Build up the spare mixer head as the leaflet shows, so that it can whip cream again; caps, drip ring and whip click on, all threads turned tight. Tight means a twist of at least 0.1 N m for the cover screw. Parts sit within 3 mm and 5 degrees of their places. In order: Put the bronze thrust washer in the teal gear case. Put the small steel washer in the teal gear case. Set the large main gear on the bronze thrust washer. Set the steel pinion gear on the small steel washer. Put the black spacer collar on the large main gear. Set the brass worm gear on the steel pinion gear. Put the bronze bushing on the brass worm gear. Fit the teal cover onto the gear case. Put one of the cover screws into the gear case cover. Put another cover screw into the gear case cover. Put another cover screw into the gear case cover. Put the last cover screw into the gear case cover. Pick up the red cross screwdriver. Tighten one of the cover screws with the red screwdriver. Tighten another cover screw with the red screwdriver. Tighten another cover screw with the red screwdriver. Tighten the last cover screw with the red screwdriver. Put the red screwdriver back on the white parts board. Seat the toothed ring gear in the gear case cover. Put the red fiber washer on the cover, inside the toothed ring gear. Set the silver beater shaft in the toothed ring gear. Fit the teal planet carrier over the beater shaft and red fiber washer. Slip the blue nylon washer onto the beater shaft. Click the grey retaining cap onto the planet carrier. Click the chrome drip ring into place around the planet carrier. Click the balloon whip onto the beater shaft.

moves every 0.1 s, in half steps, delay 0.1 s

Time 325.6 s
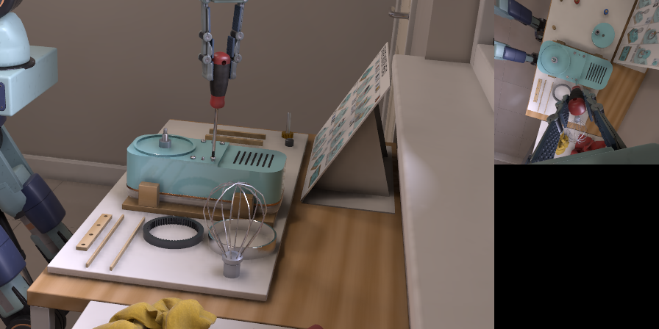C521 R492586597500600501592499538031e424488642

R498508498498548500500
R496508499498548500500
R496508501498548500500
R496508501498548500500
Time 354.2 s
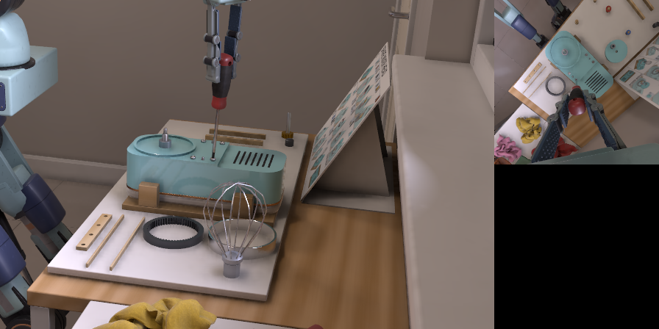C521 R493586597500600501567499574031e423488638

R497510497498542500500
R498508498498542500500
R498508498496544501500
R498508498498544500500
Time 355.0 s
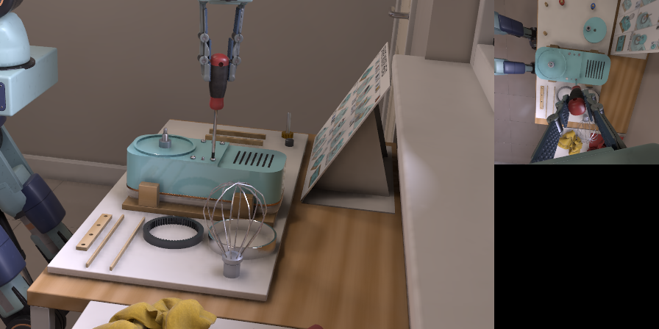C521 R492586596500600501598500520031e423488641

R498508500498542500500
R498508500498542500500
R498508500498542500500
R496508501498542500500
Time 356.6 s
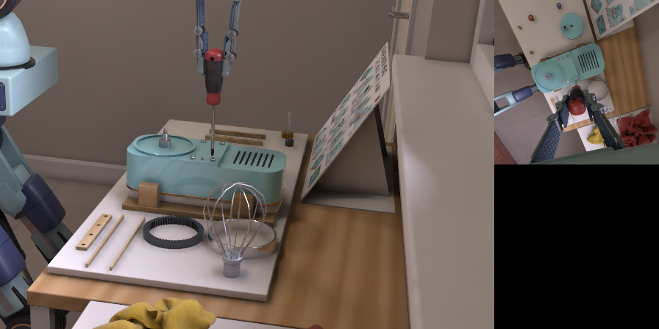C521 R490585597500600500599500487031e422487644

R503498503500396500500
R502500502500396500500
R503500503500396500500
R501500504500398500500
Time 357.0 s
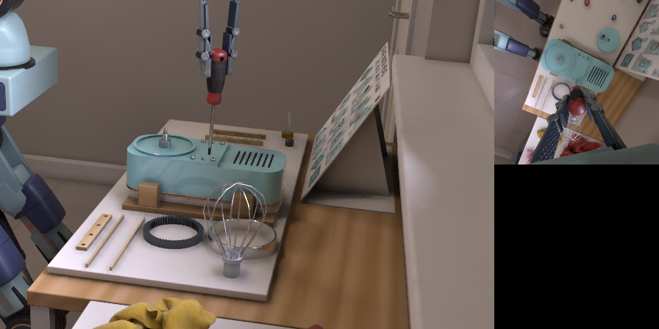C521 R491585598500600500579500561031e420487640

R501500504500396500500
R503500503502396500500
R502500502502396500500
R500500502500396500500
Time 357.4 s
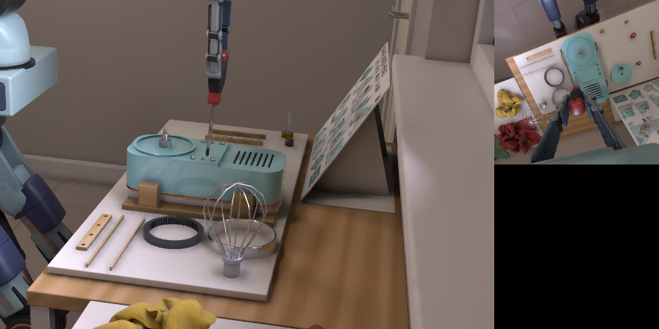C521 R491585599500600500513500599031e418486637

R503500503500396500500
R503500503500398500500e499500494
R502500502500396500500
R501500504502402498500
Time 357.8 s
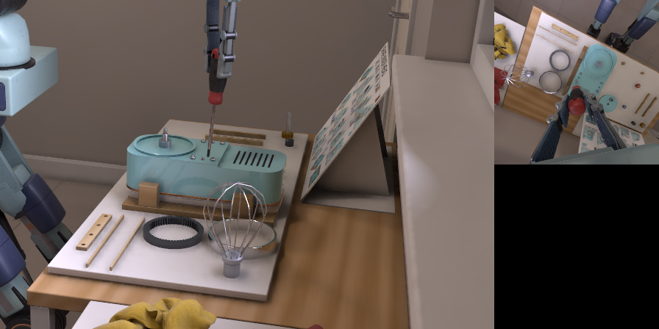C521 R492585599500600500439500579031e418486634

R500500502502440498500
R500500502500480500500
hold
R500500500
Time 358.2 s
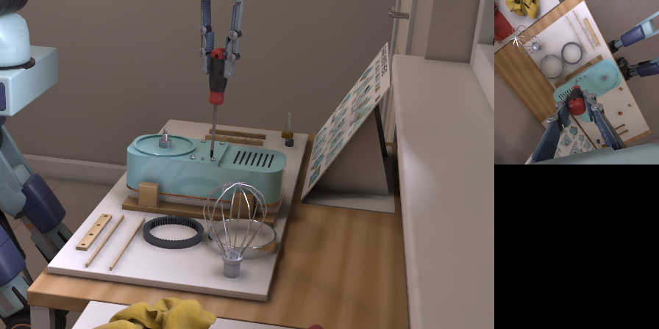C521 R492585599501600500410501543031e417486633

R500500500
R501504506
R505510513
R505514511
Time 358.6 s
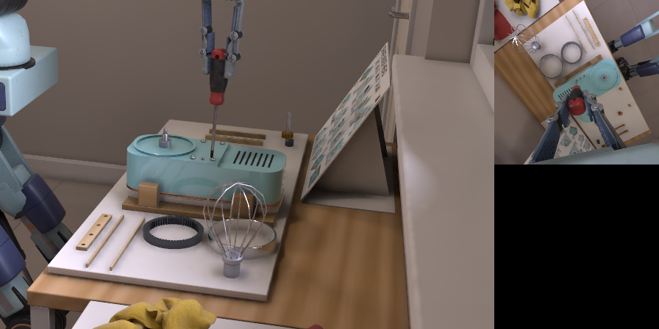C521 R492585600500600500410500543031e417486633

R503518503500502500500
R502516500502516500500
R504512499502534500500
R504510499502542500500
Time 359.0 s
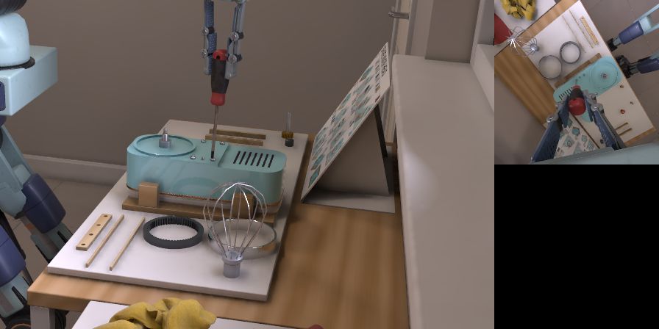C521 R493586601500600499414500550031e418486633

R502510498502542500500
R502508498502542498500
R502508498502542500500
R502508498500542500500
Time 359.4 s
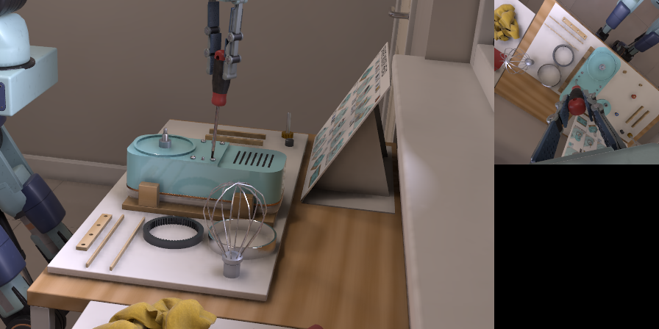C521 R493586600500600499434501575031e419487634

R502508498500542500500
R501508496502544500500
R501508496502542500500
R500508498500542500500
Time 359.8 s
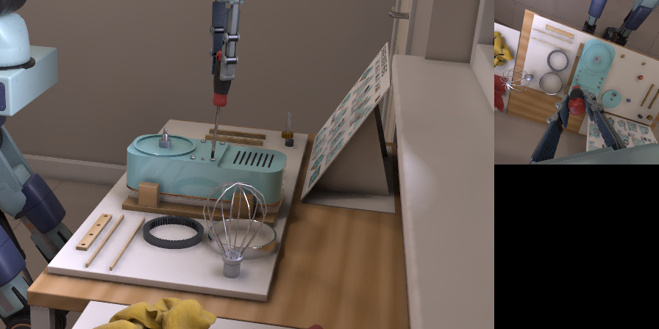C521 R494586599500600500460500592031e420487635

R500508498500542500500
R499508496500542500500
R499510496500542500500
R499508496500544500500
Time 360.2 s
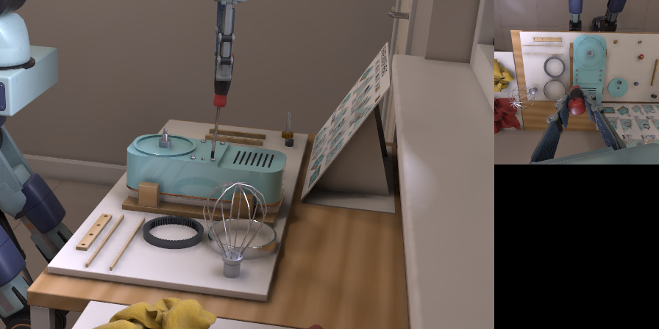C521 R494586599501600500490500600031e420487636

R497508497500544500500
R497508497500542500500
R497508497500542500500
R497508497500542502500
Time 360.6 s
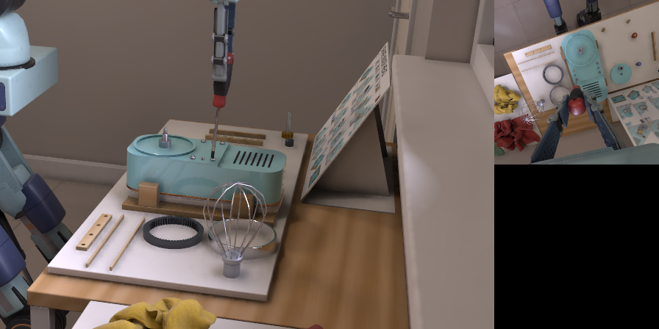C521 R493586598501600500522500597031e421487637

R497508497500542502500
R496508499498542500500
R496508499498542500500
R495506495498544502500
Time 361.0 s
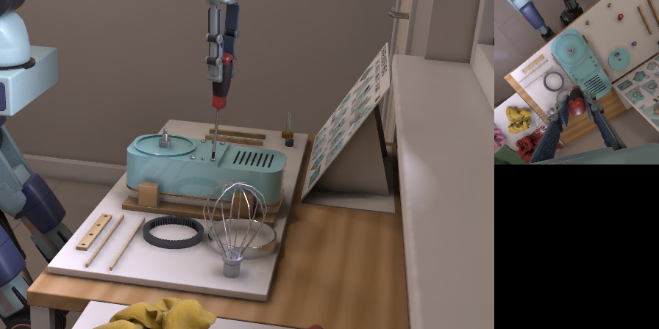C521 R493586598502600500551499586031e421487638

R497506495500544502500
R495506497498542502500
R496506499498542502500
R495508497498542502500
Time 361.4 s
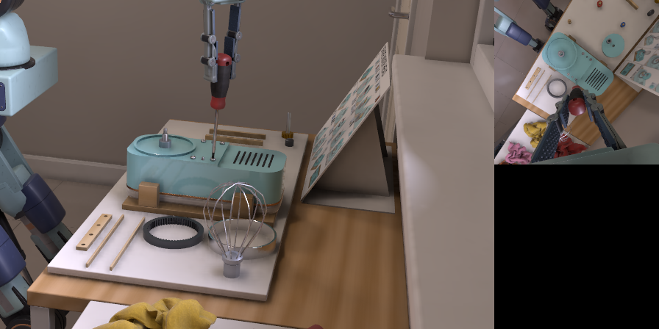C521 R492586597502600500576499565031e422488639

R495508497498542502500
R495508497498542502500
R496508499498542502500
R494508499498542502500
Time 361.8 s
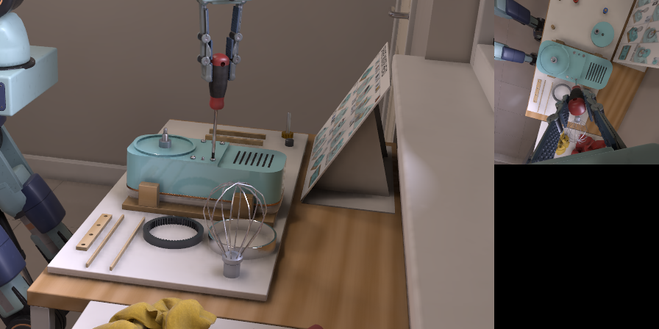C521 R492586597501600500593499538031e422488640

R494508499498542502500
R494508499500542502500
R496508499498542502500
R496508501498542502500
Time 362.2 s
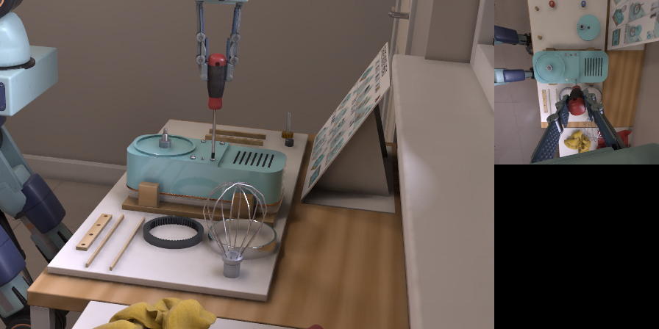C521 R491586597501600500600499507031e422488642

R496508501498542502500
R494508501498542502500
R494508501498542502500
R494508501500542502500
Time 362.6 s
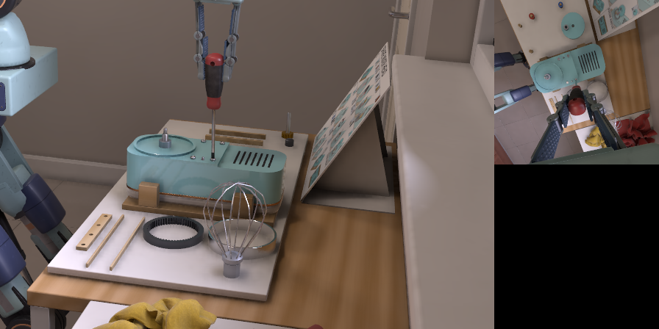C521 R490586597501600500597499476031e422488643

R496508501500542502500
R497508503498542502500
R497508503498542502500
R497508503500542502500
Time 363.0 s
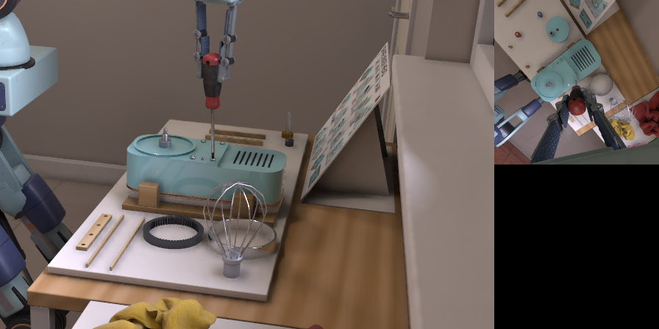C521 R489587597501600500585499447031e423488645

R497508503500542500500
R497508503498542500500
R498508502498542502500
R498508502500544502500
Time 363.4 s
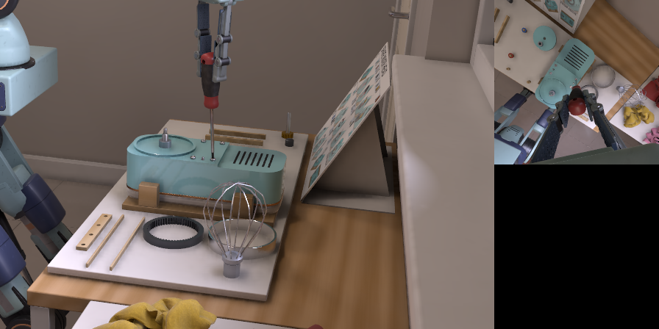C521 R489587598501600500564499423031e423488647

R498508502500544500500
R499506504498542500500
R501506504498542502500
R500508502498542500500
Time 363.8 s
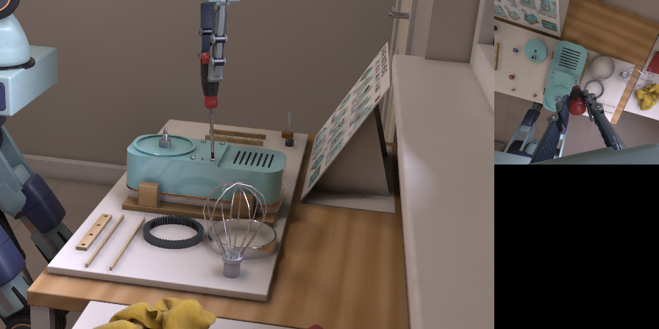C521 R488587599501600500537500407031e424488649

R498508502500542500500
R500508502498542500500
R503506503498542500500
R503506503498542500500
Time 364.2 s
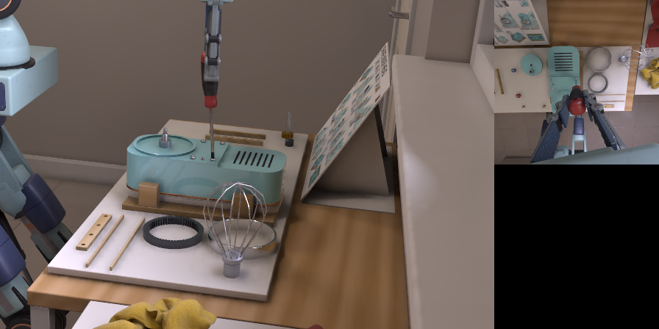C521 R488587600501600500506500400031e425489652

R502508502498540500500
R502508500498526500500
hold
hold
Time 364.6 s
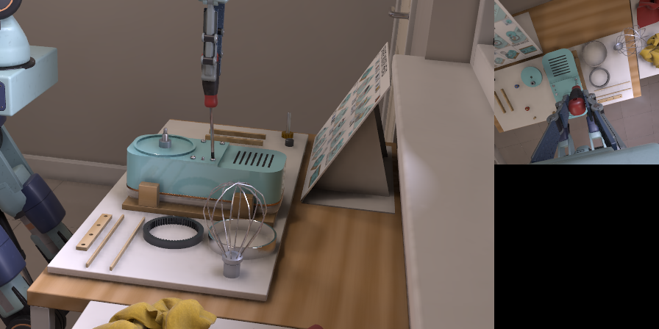C521 R488587600500600501483501401031e426490654

R502496498
R502486500498492500500
R502486500498456500500
R502494502500418500500
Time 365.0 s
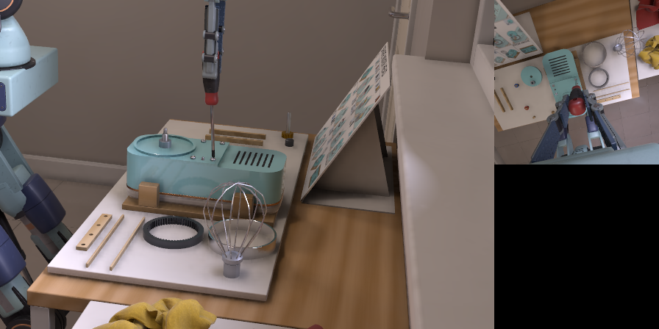C521 R489585600500600500489500401031e425490654

R504500501502400500500
R504500501502396500500
R502500502502396500500
R502500502500396500500
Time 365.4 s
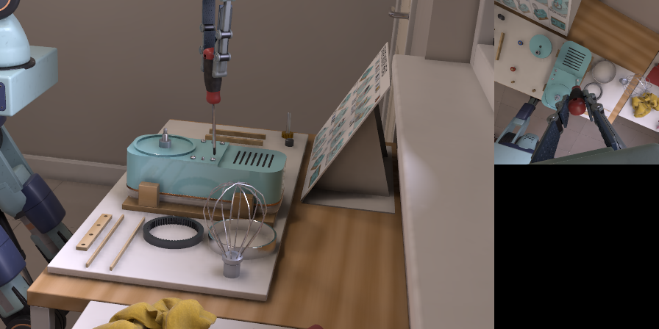C521 R490585600500600500560500420031e423488649

R502500502500398500500
R502500502502398500500
R502498500502396500500
R502500500500396500500
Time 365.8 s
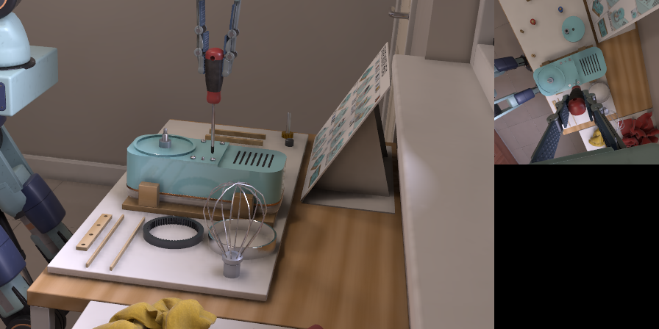C521 R490585601500600500599500486031e421487645

R502500502500398500500
R503500503502396500500
R502500502502396500500
R502500502500396500500
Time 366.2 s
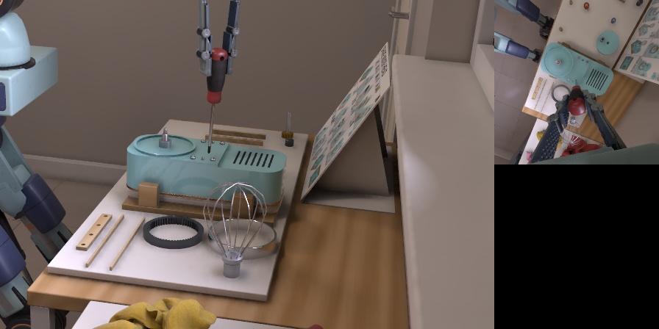C521 R491585601500600500579500561031e419486641

R502500502500396500500
R502500502502396500500e498500492
R502500502502396500500
R503500503500394500500
